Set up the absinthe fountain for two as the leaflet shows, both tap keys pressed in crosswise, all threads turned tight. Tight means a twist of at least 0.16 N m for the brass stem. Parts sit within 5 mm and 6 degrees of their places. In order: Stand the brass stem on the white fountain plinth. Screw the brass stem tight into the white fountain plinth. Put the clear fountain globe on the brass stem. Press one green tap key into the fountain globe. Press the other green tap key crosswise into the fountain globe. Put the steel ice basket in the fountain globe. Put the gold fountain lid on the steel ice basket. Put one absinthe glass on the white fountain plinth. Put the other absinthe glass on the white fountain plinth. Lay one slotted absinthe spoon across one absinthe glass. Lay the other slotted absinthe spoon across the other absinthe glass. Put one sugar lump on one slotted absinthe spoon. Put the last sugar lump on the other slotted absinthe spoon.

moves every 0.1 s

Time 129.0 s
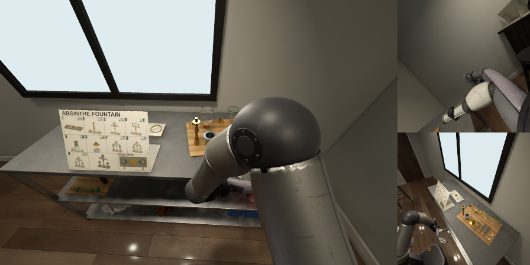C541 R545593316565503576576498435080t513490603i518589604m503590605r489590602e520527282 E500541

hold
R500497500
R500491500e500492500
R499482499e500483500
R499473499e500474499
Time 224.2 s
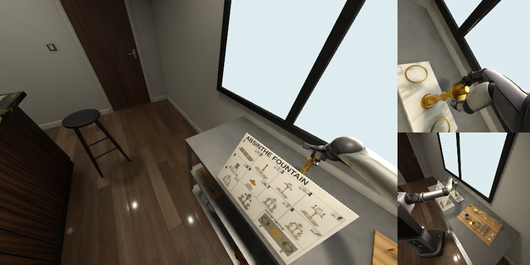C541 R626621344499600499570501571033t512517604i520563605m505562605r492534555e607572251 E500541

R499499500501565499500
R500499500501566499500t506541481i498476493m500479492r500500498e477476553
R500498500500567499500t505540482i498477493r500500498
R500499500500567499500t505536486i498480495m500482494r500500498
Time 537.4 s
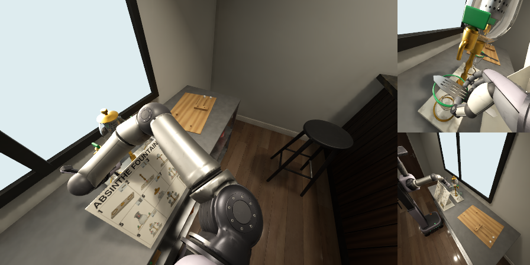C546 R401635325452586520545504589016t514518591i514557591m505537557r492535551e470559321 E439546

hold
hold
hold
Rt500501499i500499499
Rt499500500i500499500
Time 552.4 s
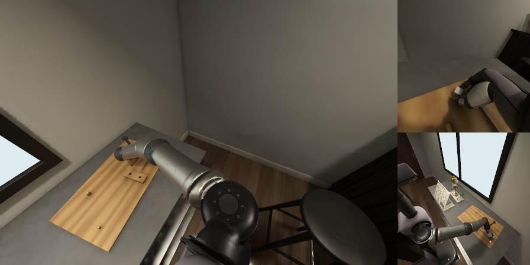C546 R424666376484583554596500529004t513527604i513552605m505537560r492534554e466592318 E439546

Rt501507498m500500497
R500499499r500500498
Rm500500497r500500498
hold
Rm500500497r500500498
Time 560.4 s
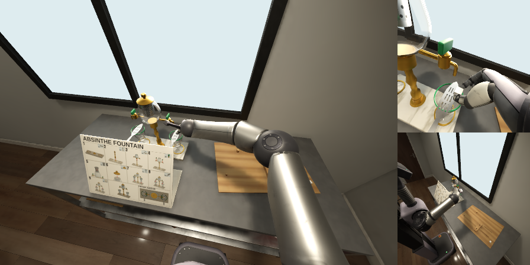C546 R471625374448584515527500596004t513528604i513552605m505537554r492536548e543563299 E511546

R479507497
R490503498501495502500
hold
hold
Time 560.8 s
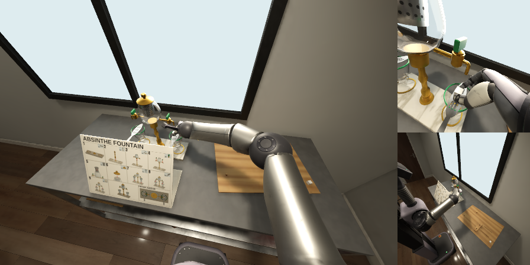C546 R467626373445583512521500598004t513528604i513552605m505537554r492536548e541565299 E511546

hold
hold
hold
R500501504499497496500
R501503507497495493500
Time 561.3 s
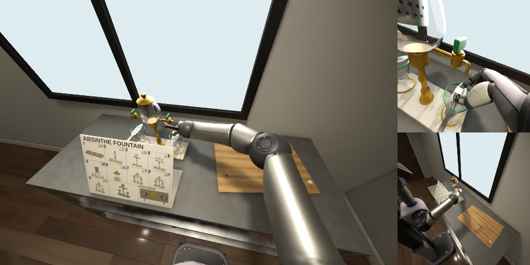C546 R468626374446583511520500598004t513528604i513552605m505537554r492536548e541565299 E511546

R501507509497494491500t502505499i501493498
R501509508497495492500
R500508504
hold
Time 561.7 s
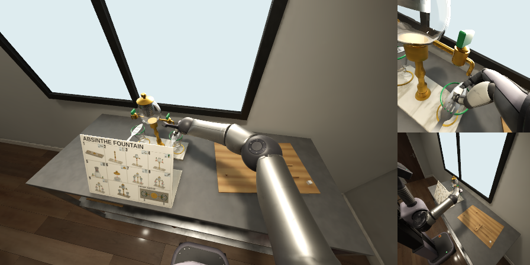C546 R468629376453588505514502599004t514527605i513552605m505537554r492536548e537568300 E511546

R500501500500499499500t500507498
hold
hold
hold
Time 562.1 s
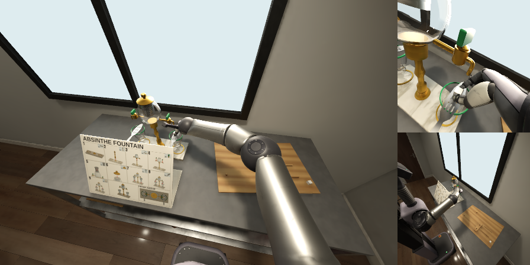C546 R468630376453588505514502599004t514527604i513552605m505537554r492536548e537569300 E511546

hold
R500502499
R500504499
R500506499
hold
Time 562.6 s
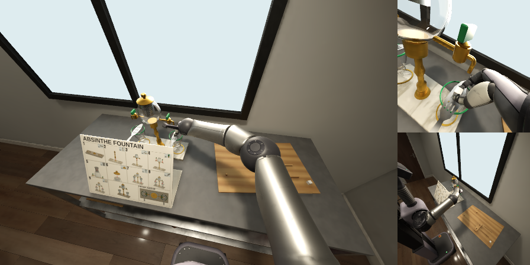C546 R468631376453588505514502599004t514527604i513552605m505537554r492536548e537569300 E511546

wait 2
R499501499t499503499i500497499
Rt500499500i500499500
Rt500498500i500502500
Rt500497500i500503500
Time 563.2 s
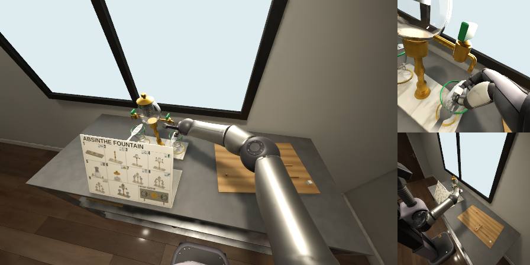C546 R468631376453588505514502599006t514526605i513552605m505537554r492536548e537569300 E511546

Rt500497500i500504500
Rt500492500i500508500m500500502r500499502
Rt499491500i500509501m500498503r500499504
Rt498491500i499510501m500500505r500499505
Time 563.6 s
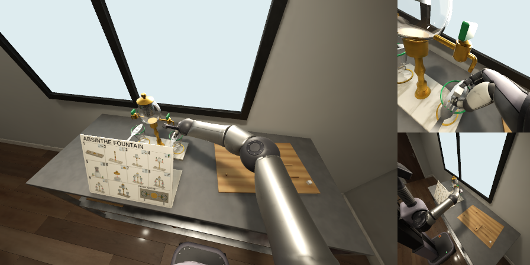C546 R468631376453588505514502599014t514520604i514558605m505536556r492535550e537570300 E511546

Ri499508501m500500505r500499505
R500500500t499499500i499507500m500501505
Rt500502500i499505500
R500501500i499501500r500500501
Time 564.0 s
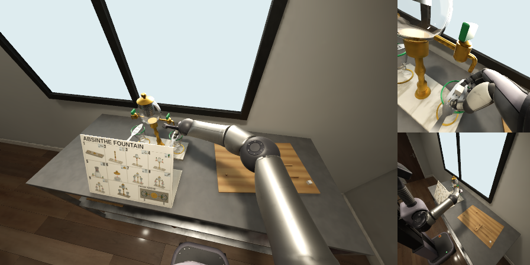C546 R468631376453588505514501599021t513516604i513565605m505537562r492534555e537569300 E511546

R502497500t500505500i500495500
R505491499t500508499i500491499m500500497r500500498
R508485499
R510480498t500498500i499500500m500500501r500500501
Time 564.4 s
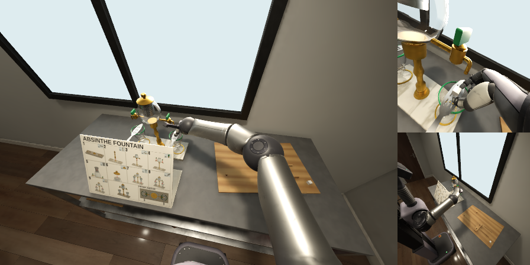C546 R470629376453588505514502599011t513523604i513557604m505537560r492534553e538568299 E511546

R509482498i500503501m500500502r500500502
R506488498
hold
R500497499
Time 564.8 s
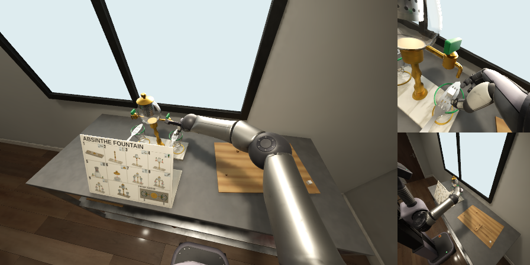C546 R472625376453588505514502599017t513518604i513560606m506537562r492534555e541565299 E511546

hold
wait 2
R497504501
R494508503
R492512504
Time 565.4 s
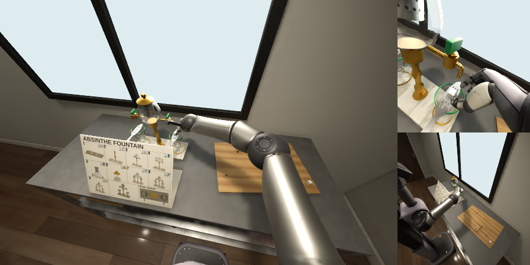C546 R471626376453588505514502599017t513518604i513561606m506537562r492534556e540566299 E511546

R492512504
R492512502
R494510501
R495507500
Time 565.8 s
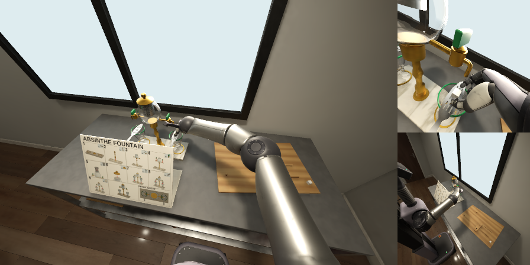C546 R469630378453588505514502599017t513518604i513561606m506537562r492534556e537570300 E511546

hold
hold
hold
hold
R500499499t500509500i500491500
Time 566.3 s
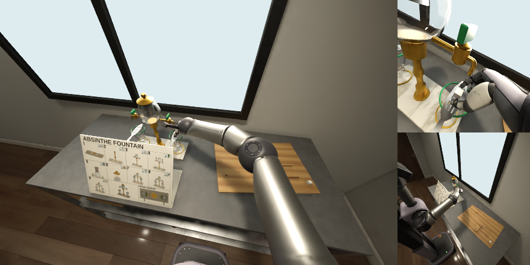C546 R468631378453588505514502599017t513518604i513560606m506537562r492534556e536570300 E511546

Rt500502500i500496500
Rt500506499i500494499m500500499r500500498
Rt500506499i500494498m500500497
Rt500506499r500500497
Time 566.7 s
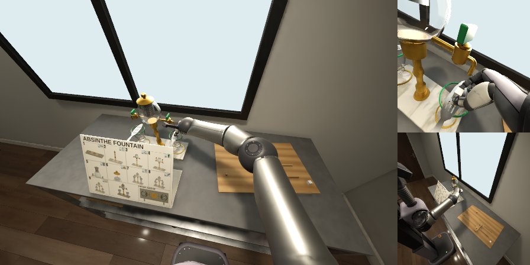C546 R468631378453588505514502599006t513525604i513552605m506537560r492534554e536570300 E511546

R500499499t500502501i500497501m500500502r500500501
Rt500499500i500500501m500500503
Rt500501499i500498499m499500500r500501500
Rt500502499m500500497r500500498
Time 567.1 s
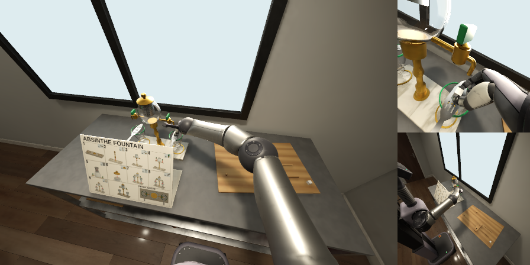C546 R468631378453588505514502599006t513525604i513552605m505537561r492534554e536570300 E511546

Rt500506499i501494499
Rm500500497r500500498
Rr500500498
Rm500500498
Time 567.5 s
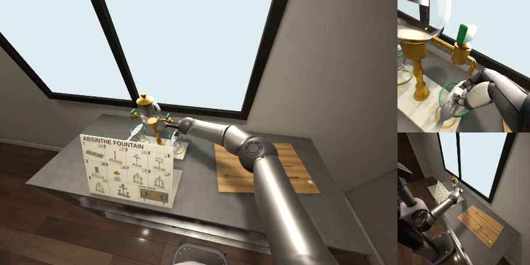C546 R468631378453588505514502599005t513526604i513551606m505537558r492534552e536570300 E511546

Rr500501498
Rt501505499
hold
hold
hold
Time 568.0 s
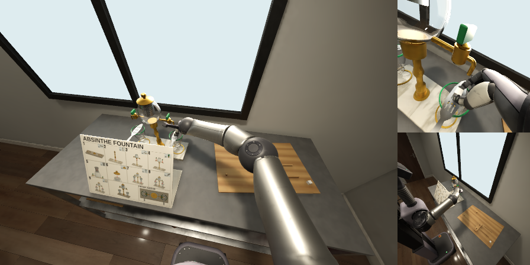C546 R468631378453588505514502599005t513526604i513551606m506537557r492535550e536570300 E511546

R500498499
R500498498
R500498497
hold
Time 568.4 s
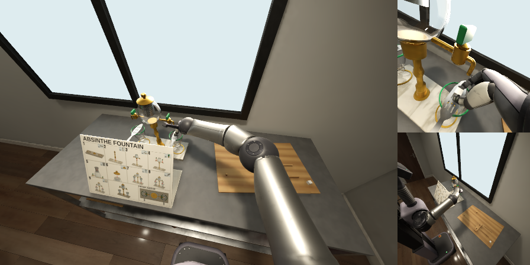C546 R468630377453588505514502599005t513526604i513551606m506537557r492535550e536570300 E511546

R499500497
hold
R499501498
hold
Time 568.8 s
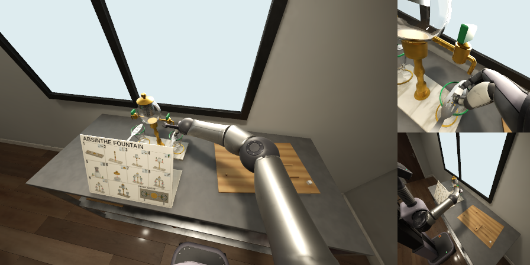C546 R468631377453588505514502599005t513526604i513551606m506537557r492535550e536570300 E511546

hold
hold
hold
hold
R500501499
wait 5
Rt500502499i500497499
R500500499t499500500i500499500
Rt500498500i500502500
Rt500497500i500503500
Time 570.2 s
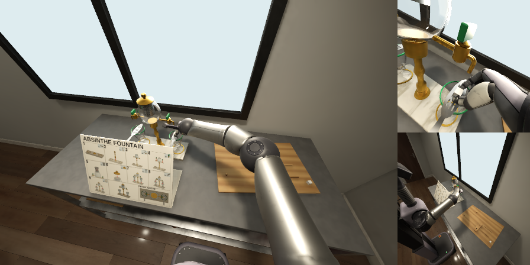C546 R468631377453588505514502599006t513525604i513551606m506537557r492535550e537570300 E511546

Rt500496500i499505500
R499499500t500493500i499510500m500500501r500500501
Rt500495500i499511500m500500502r500499503
Ri500510499r500499504
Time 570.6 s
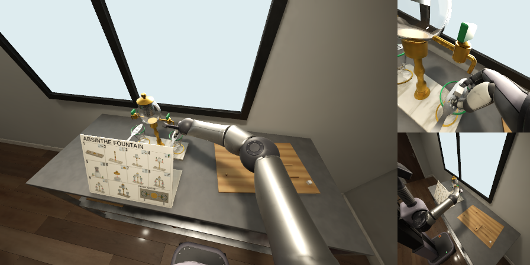C546 R468631377453588505514502599017t513519604i513560605m506536558r492535552e536570300 E511546

Ri500507499m500500504r500499504
Rm500500504
R500499499i500498500r500500502
Ri500496501r500500501
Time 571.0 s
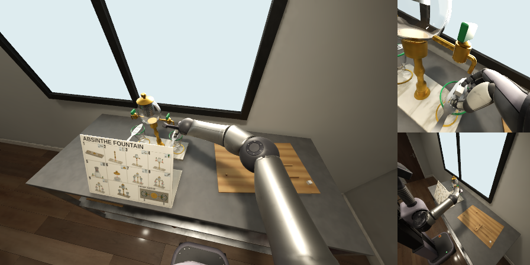C546 R468631377453588505514502599019t513518604i513564605m506536562r492534555e536570300 E511546

hold
hold
Ri500498500
hold
hold
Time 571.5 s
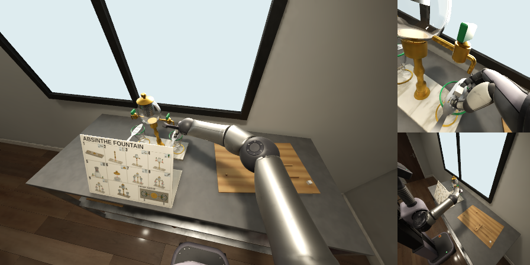C546 R468631377453588505514502599018t513518604i513561605m506536562r492534555e536570300 E511546

R503493499i500499500
R506487498
R509481498
R510481497
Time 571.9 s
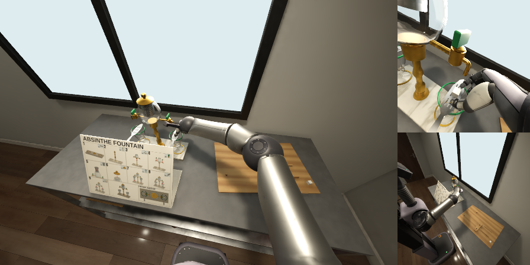C546 R470628377453588505514502599018t513518604i513560605m506536562r492534555e538568300 E511546

R508485498
hold
hold
hold
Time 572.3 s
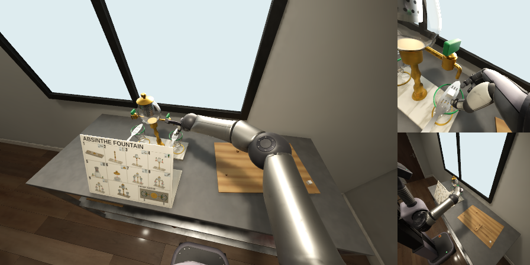C546 R472625376453588505514502599018t513518604i513560605m506536562r492534555e541565299 E511546

hold
R496503500
R494507501
R491511502
R491512502
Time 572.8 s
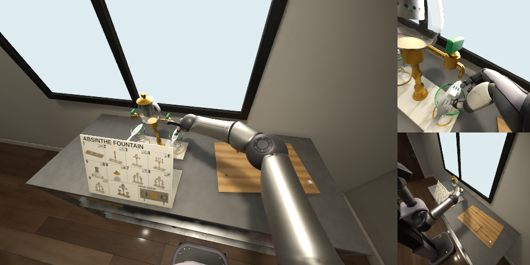C546 R471626377453588505514502599018t513518604i513560605m506536562r492534555e539567300 E511546

R492512501
R494510500
R496507500
hold
